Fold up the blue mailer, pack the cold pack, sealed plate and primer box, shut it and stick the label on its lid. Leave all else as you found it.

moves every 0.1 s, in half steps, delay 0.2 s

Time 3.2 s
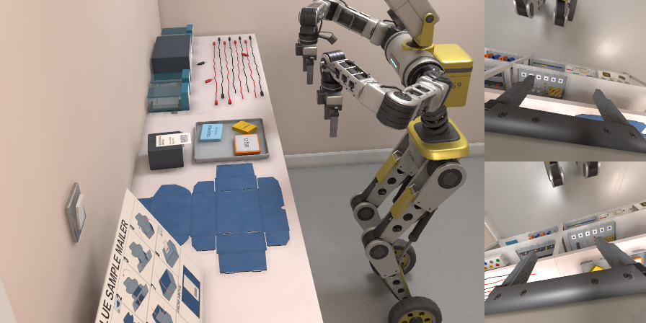C531 R547698712500600500502500400110e571654779 L557708633500600500502500400110e589663569

hold
R500494500 L500494500
R500480500e500482500 L500480500e500482500
R500464500e500464500 L500464500e500464500
R500458500e500456500 L500458500e500456500
R500462500e500460500 L500462500e500458500
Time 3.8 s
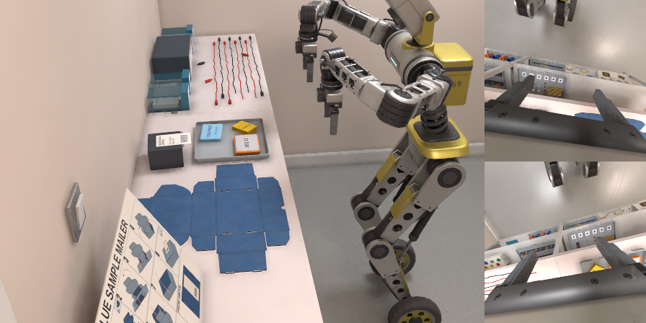C531 R547695712500600500502500400110e571653779 L557705633500600500502500400110e589661569

R500470500e500468500 L500470500e500466500
Re500482500
L500498500
hold
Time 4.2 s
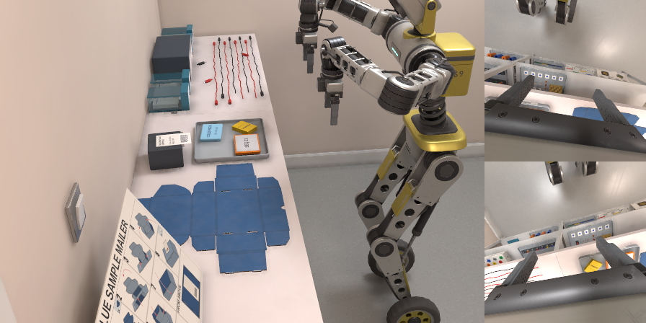C531 R547687712500600500502500400110e571644779 L557697633500600500502500400110e590652569

hold
hold
B500500502
B500500507
B500500515
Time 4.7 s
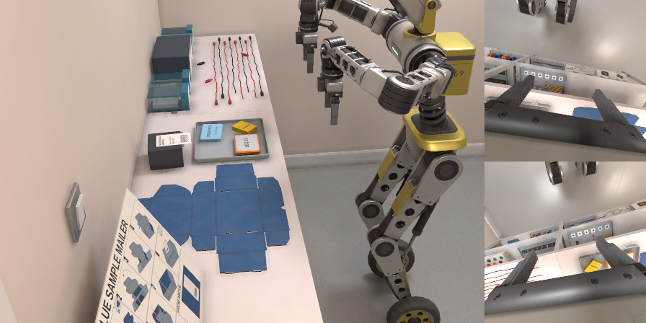C531 R547687712500600500502500400110e571644779 L557697633500600500502500400110e590652569

B500500523
L501500499 B500500531
B500500538
R500500497 B500500545
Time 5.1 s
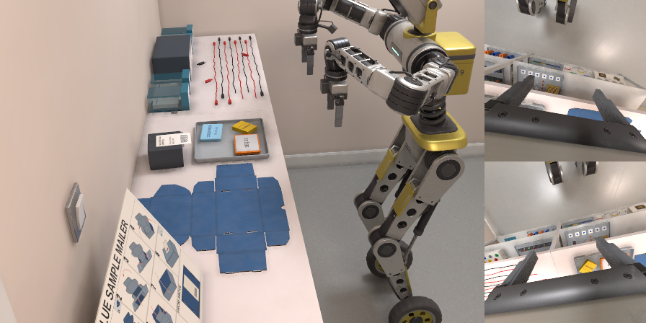C531 R546687707500600500507500400110e567644776 L560697628500600500507500400110e594652567

B500500552
B500500558
L501500499 B500500563
B500500568
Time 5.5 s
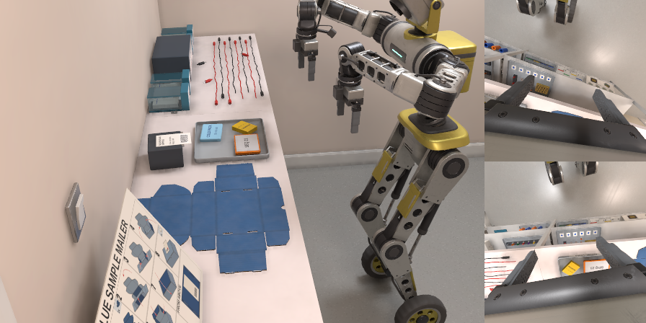C531 R543687693500600500521500402110e556644765 L569697617500600500522500402110e611652562

B500500572
B500500576
B500500579
B500500581
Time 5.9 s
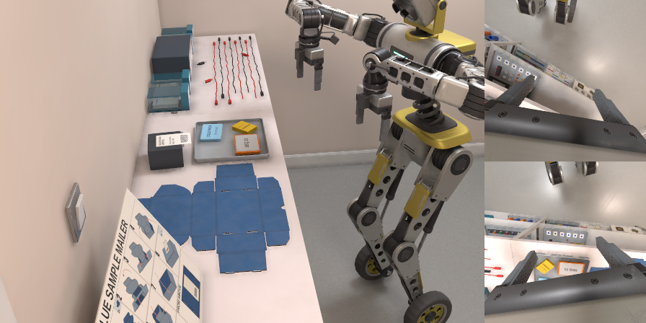C531 R544687671500600500541500409110e541644745 L585697603500600500541500409110e636652557

B500500582
B500500583
B500500583
R501498499 B500500582
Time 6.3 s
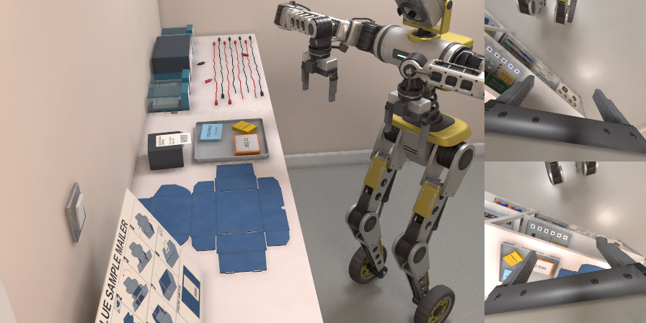C531 R550687647500600500562500422110e530644719 L607697591500600500563500422110e668652559

B500500580
R500500500 B500500578
B500500575
B500500571
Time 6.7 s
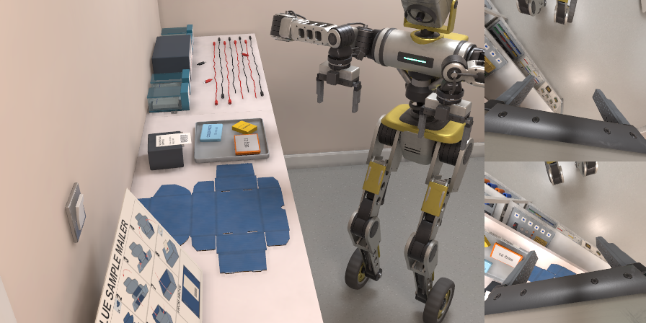C531 R563687625500600500580500440110e525643689 L631697584500600500580500440110e698652569

B500500566
B500500561
B500500555
R499500501 B500500549
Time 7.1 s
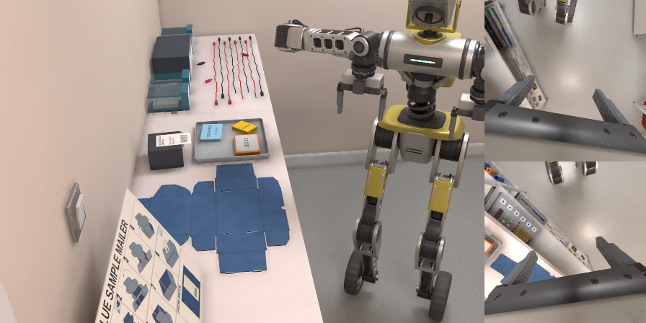C531 R577687609500600500591500458110e527643663 L653697584500600500591500458110e722652583

B500500542
B500500535
L499500499 B500500527
B500500520
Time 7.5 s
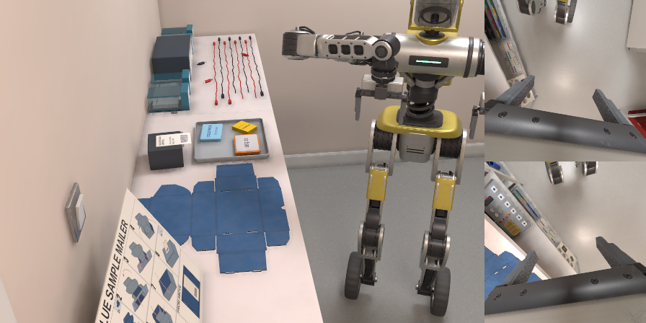C531 R588687601500600500596500471110e531644646 L667697586500600500596500471110e736652596

B500500512
R499500501 L497500500 B501500505
B506500500
B516500499
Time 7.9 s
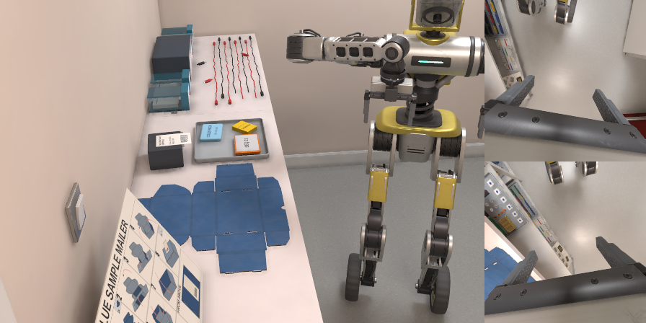C531 R593687598500600500597500476110e534644638 L672697587500600500597500476110e742652602

B528500500
B539500500
B548500500
B555500500
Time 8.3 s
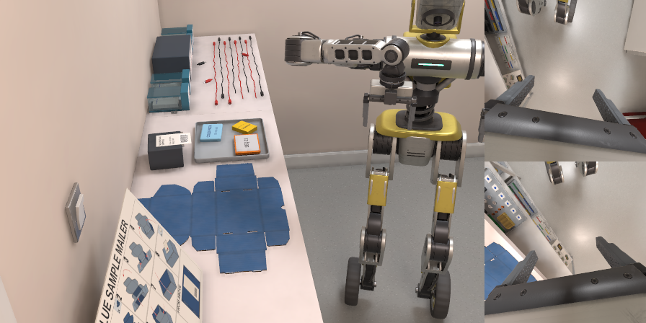C531 R590687590500600500597500476110e532644632 L669697579500600500597500476110e740652596

B560500500
B564500500
L500500500 B566500500
B566500500
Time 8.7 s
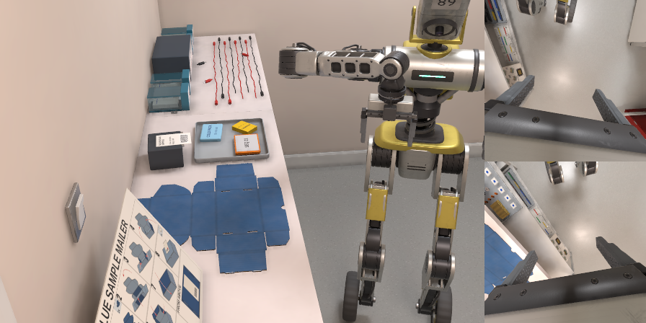C531 R584687566500600500597500476110e527644610 L663697555500600500597500476110e734652573

B564500500
B561500500
B555500500
B548500500
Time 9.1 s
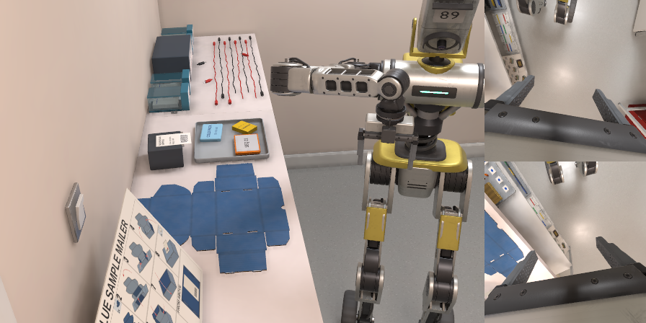C531 R577687538500600500597500476110e520644582 L657697527500600500597500476110e727652546

B539500500
B530500500
B519500500
B508500499
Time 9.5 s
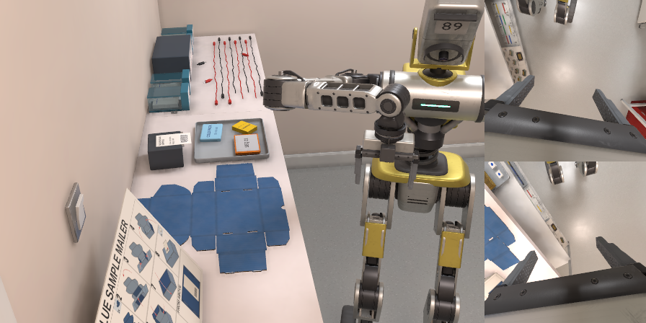C531 R573687519500600500597500476110e514644561 L652697508500600500597500476110e722652525

R500498503 B502500496
B501500490
B503500481
B506500473
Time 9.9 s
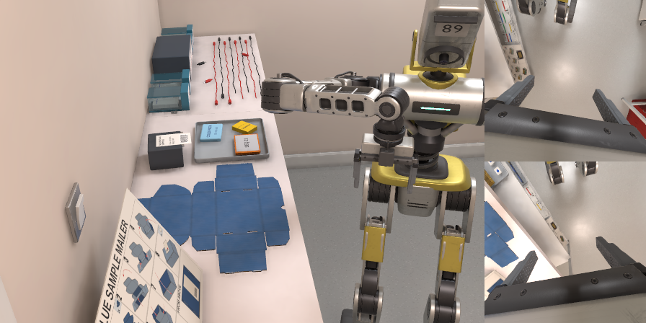C531 R571687516500600500597500475110e513644557 L650697505500600500597500475110e720652519

B508500465
L499500499 B510500458
R499500501 B511499451
B512499444
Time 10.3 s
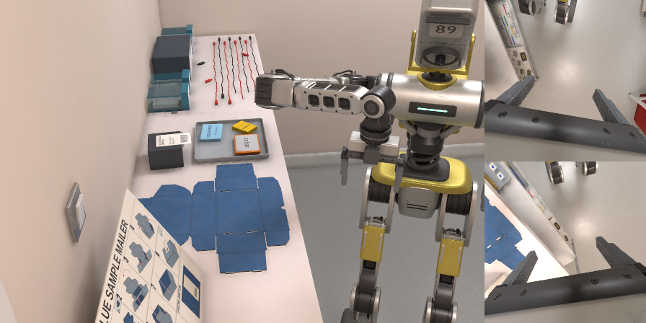C531 R563687519500600500594500467110e509644563 L641697500500600500594500467110e713652510

B513499438
L499500501 B514499433
B515499429
B516499425
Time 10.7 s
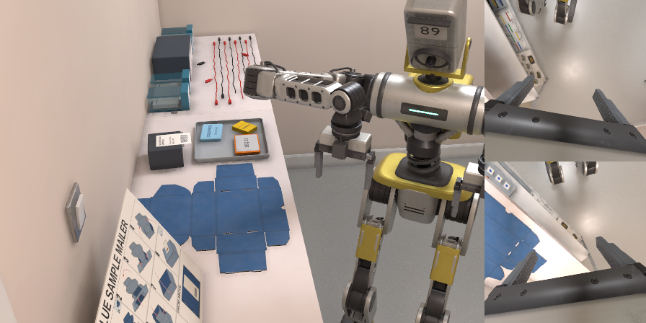C531 R547687526500600500587500451110e502644578 L621697494500600500587500451110e695652492

R499500501 B516499422
B517499419
B517499418
B517499417
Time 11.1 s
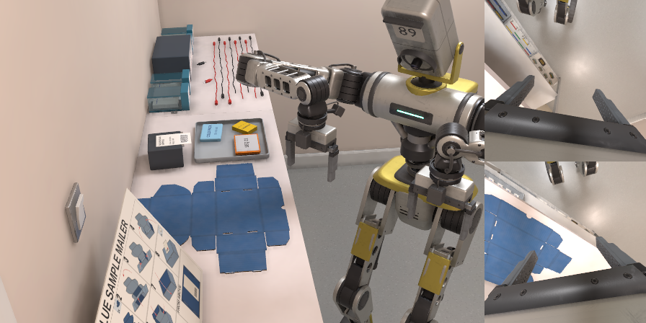C531 R529687539500600500573500432110e498644600 L593697491500600500573500432110e666652472

B517498417
B517498418
B517499420
B516499423
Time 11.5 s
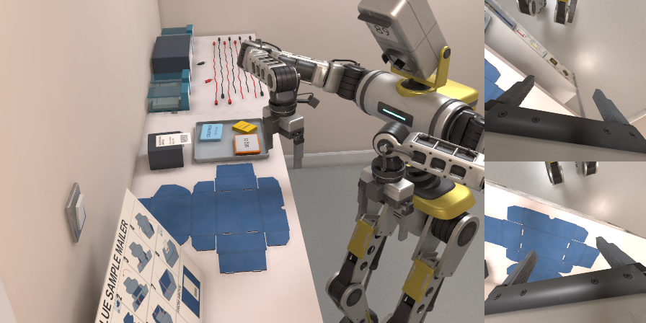C531 R513687558500600500554500416110e498644624 L564697495500600500554500416110e629652459

B515499427
R500500500 B515499431
B514499435
B512499441
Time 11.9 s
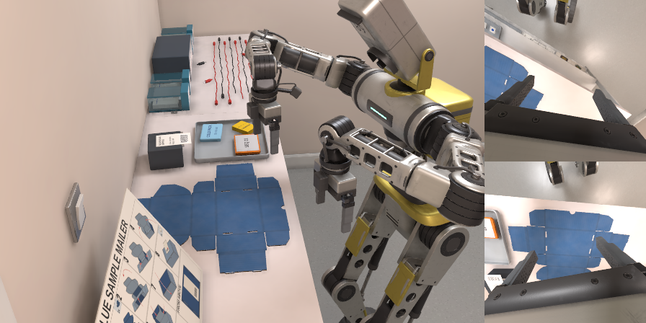C531 R504687577500600500533500406110e505644646 L538697505500600500533500406110e593652455

B511500447
B510500454
B508500461
B506500468
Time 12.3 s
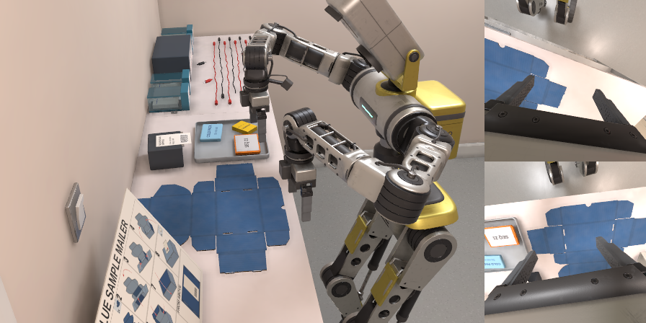C531 R499687594500600500517500401110e513644662 L521697517500600500517500401110e565652458

R501500499 L501500499 B505500476
B504500484
L500500497 B502500492
hold
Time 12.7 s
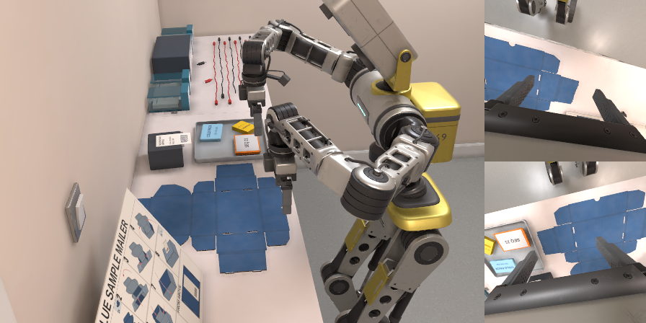C531 R498687602500600500508500400110e518644670 L513697523500600500508500400110e550652461

R501498499
hold
hold
hold
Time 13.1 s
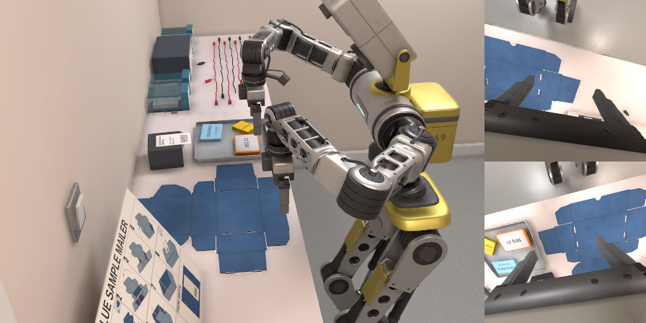C531 R498687602500600500507500400110e519644671 L512697524500600500507500400110e548652462

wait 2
L496502504501502501500
L488504508504504504500
L481504512507506507500
L475506518510508510500
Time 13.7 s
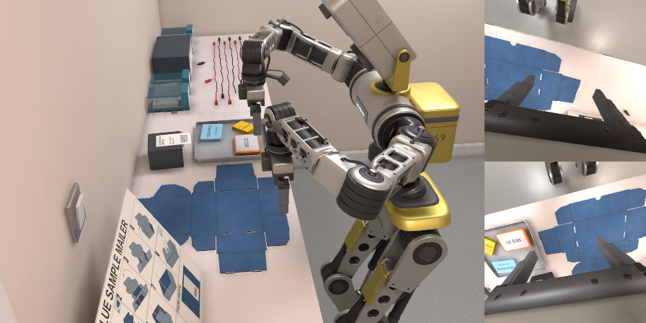C531 R498687602500600500507500400110e519644671 L512697524500600500506500400110e548652462

L468506522512512516500
L461506526514514520500
L457506530515516522500
L451504535516520526500
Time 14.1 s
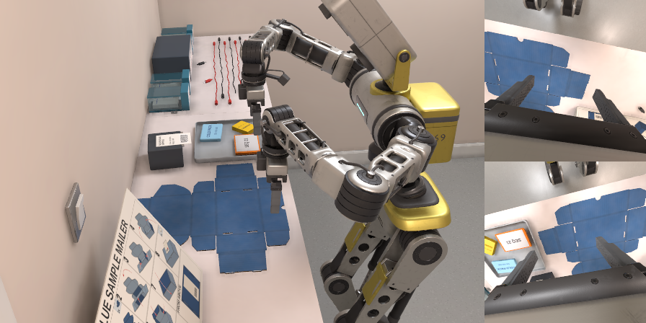C531 R498687602500600500507500400110e519644671 L507698528492599507500507400110e547654462

L444502540518524530500
L439498541516526534500
L437492544516528537500e496510501
L437486546516530543500
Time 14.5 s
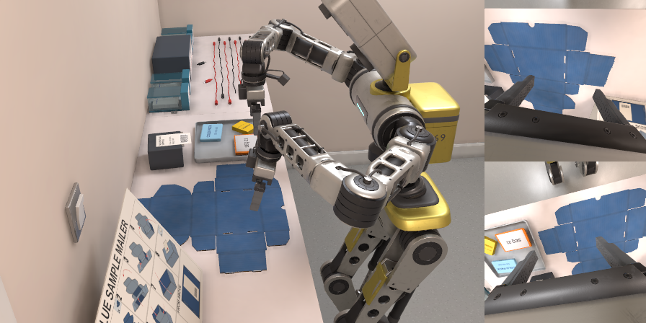C531 R498687602500600500507500400110e519644671 L496699535476595522482518403110e546657462

L437480546516532549500
L438474548514534553500
L442466547513536557500
L449458548510536563500
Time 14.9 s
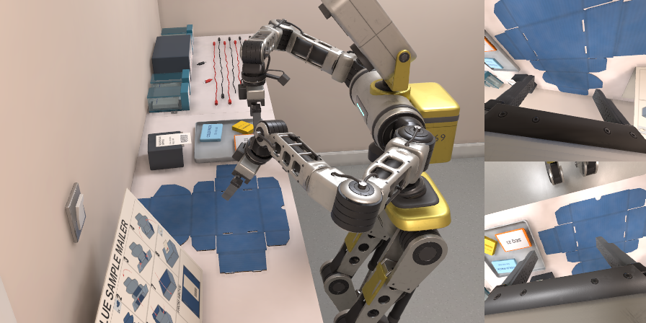C531 R498687603500600500507500400110e519644671 L482697545455580540455518412110e545660462

L456452547508536567500
L466446546505538572500
L479444542502538578500
L493442539498538582500
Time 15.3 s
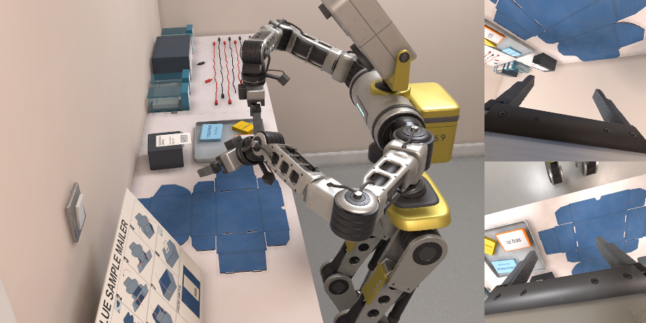C531 R498687602500600500507500400110e519644671 L471688555439552560429497429110e544666463

L509442538495536588500
L524446537490536595500
L543456537483536601500
L563468534479536608500
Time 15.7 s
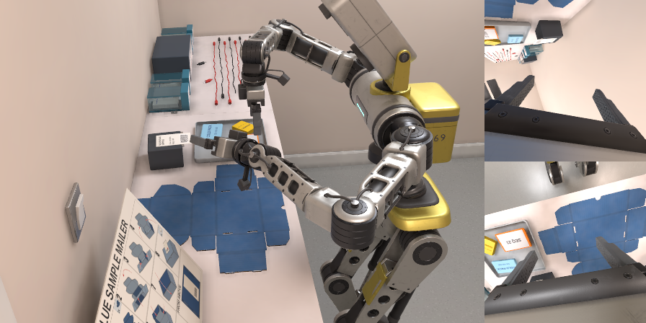C531 R498687602500600500507500400110e519644671 L469676564438514577428451451110e544671463

L583482535477538615500
L597500535474540618500e496508504
L605520533473542617500e493498504
L610536528474544612500
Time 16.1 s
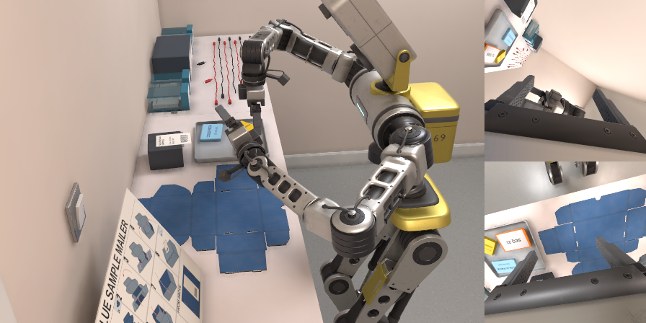C531 R498687602500600500507500400110e519644671 L482669572464486592480405477110e545677464

L610552523474548607500
L604562514475550604500
L595570504476552600500
L584574495478556596500
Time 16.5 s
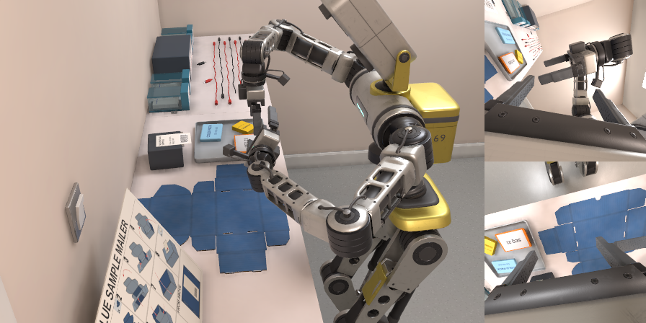C531 R498687602500600500507500400110e519644671 L505676578508492599555417489110e543677465

L568578485476558591500
L549578476476558586500
L532574467475556579500e475468521
L515570461474556574500e477462519
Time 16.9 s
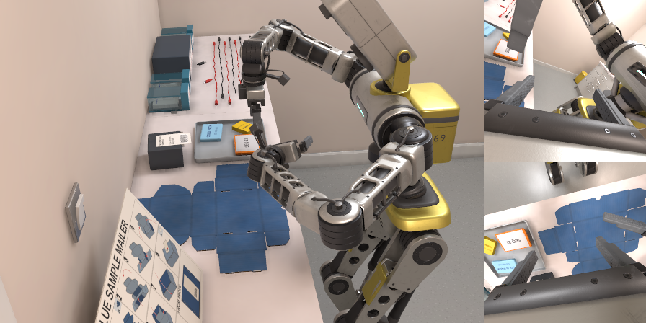C531 R498687602500600500507500400110e519644671 L523692577541528587590470468110e538674468

L500564456474554569500
L486554453473552562500
L474544453473548556500
L467536454475544552500
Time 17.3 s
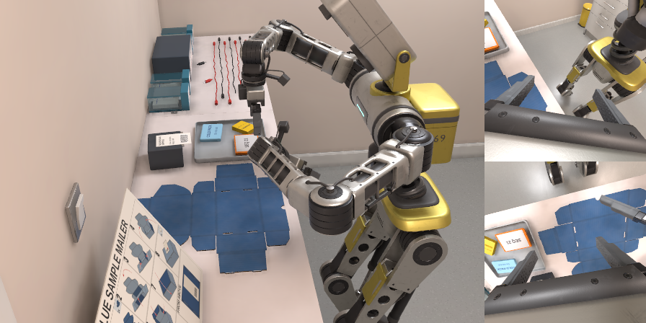C531 R498687603500600500507500400110e519644671 L527707569545567559574509433110e534667472

L463528455475542546500
L462518457475538540500
L460510461476532536500
L461504465478528532500
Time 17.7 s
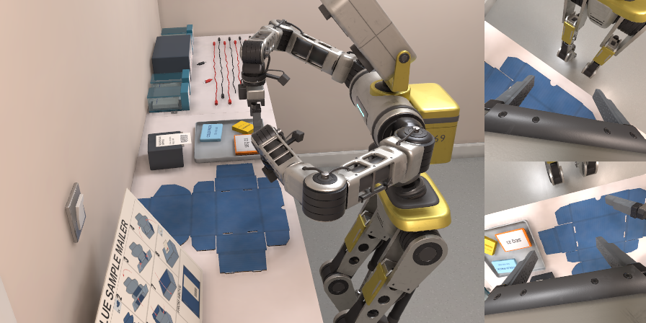C531 R498687602500600500507500400110e519644671 L521716559529591530541517410110e531662475

L464500471481524526500
L470498477482520522500
L475496482485516517500e494492508
L481496485490512512500e496498507
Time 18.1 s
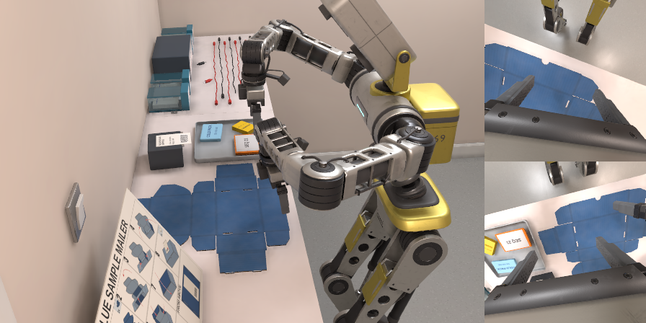C531 R498687602500600500507500400110e519644671 L512717551511599510516508402110e529657477

L488498490493508510500e497498506
L494500494
L496500498499500501500
hold
